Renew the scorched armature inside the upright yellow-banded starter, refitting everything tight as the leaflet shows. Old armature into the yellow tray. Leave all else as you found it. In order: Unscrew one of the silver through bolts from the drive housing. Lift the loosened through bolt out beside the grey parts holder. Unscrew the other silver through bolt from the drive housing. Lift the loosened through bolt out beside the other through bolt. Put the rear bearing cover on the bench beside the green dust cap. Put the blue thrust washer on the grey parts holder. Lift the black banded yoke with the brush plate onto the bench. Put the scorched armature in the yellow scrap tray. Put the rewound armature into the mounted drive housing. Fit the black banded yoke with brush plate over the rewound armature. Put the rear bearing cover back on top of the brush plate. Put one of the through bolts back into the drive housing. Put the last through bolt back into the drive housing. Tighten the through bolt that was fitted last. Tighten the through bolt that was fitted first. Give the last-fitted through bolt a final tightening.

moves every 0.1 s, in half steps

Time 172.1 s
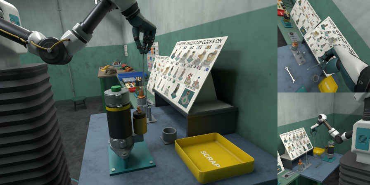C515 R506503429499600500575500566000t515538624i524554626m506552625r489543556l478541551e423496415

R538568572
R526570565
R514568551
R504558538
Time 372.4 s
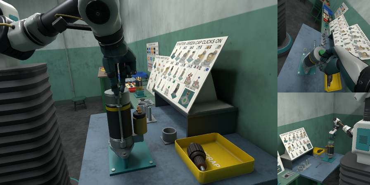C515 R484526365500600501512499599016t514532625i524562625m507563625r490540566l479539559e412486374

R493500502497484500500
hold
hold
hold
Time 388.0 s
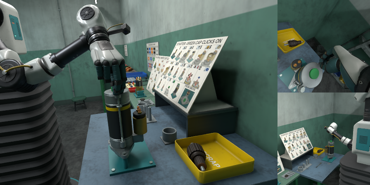C515 R483526366500600501540501408000t514539624i524554625m507554626r490542556l478541551e399514390

R499500502499600502500
R499500502499584502500
R496500502497558500500
R496500502
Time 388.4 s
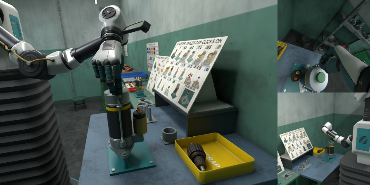C515 R483526366500600500489500401000t514539624i524553625m507555626r490542556l478541551e411507402

R496500502500508500500
Rt504510497m499494497r500501500
hold
hold
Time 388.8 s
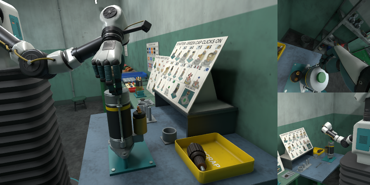C515 R483526366500600500488500401000t514539624i524554625m506554626r490543556l478542551e412507402

Rm500493496
hold
hold
R497496500t501505498i499498499m499497498
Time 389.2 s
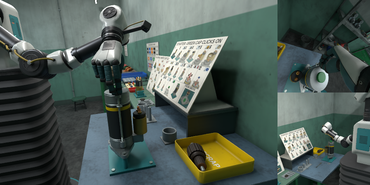C515 R483526366500600500488500401001t515539624i524554625m507554626r490543556l478541551e412507402

R498492499500498500500t499500500i499500500m499500500
R498490499500480500500t500497500i500502500m500502500
R497490500498456499500t500496500i500504500m500505500
R496494502498432499500t501494500i500507500m500508500r500499502l500499501
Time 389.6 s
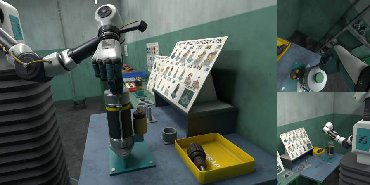C515 R483525365500600500509500400007t515535624i524557625m506558625r490543556l478541551e409509400

R496496502500412500500m500506500r500497504l500499503
R496496502500402500500t500497500r500498506l501497504
R496496502498398499500r500499504l501499505
R496496502500400500500
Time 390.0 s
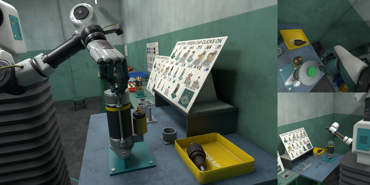C515 R483525365500600499572499431016t515531624i524562625m506563626r490540562l479539556e395515384

R497496503501400498500r500500502l500500503
R497496503501400498500r500500502
R497494503503400500500r500500502l500500502
R499494502503404500500r500500502
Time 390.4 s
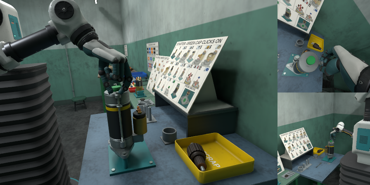C515 R483525365500600499600500497016t515531624i524562625m506563626r490540564l478539559e383503361

R500494500503410500500r500500502
R502496501503412500500
R503494500503416500500
R501496498501416498500
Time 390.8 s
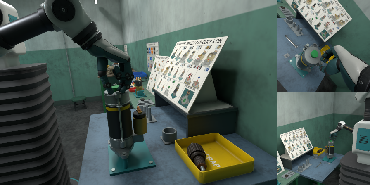C515 R483525365499600499586501550016t515531624i524562625m506563626r490540566l478539559e385494356

R500496500501414498500
R500496500500412500500
R500496503500414500500
R499496504500420500500
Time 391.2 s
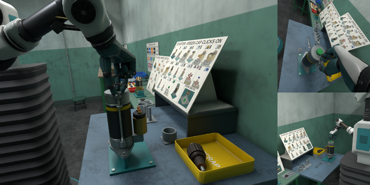C515 R483525364501600501534499594016t515531624i524562625m506563626r490540566l478539559e403491367

R496498505499436502500
R495502506499458502500
R495502503497478500500
hold
